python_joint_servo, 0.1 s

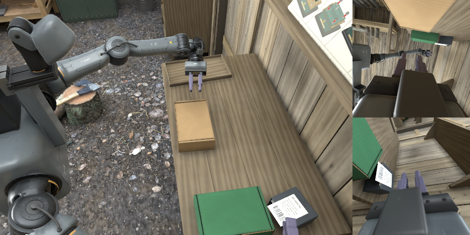R joints 66 51 -85 34 31 76 11, 681 -440 195, 50 87 0, 0 0 100, 22. L joints 93 22 -124 31 -11 101 -122, 642 185 207, -36 -84 -40, 92 -39 0, 28. Torso joints 379. Base. Camera 317 -576 989, 19 62 -76, 94 -34 -5
right.servo_j([1.151, 0.887, -1.483, 0.600, 0.548, 1.333, 0.195])
right.gripper.move(0.022)
left.servo_j([1.629, 0.392, -2.163, 0.544, -0.199, 1.768, -2.122])
left.gripper.move(0.028)
torso.move(0.379)
base.move(0.000, 0.000, 0.000)

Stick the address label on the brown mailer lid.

right.servo_j([1.161, 0.895, -1.492, 0.613, 0.548, 1.326, 0.201])
left.servo_j([1.636, 0.394, -2.162, 0.549, -0.197, 1.768, -2.114])
torso.move(0.355)
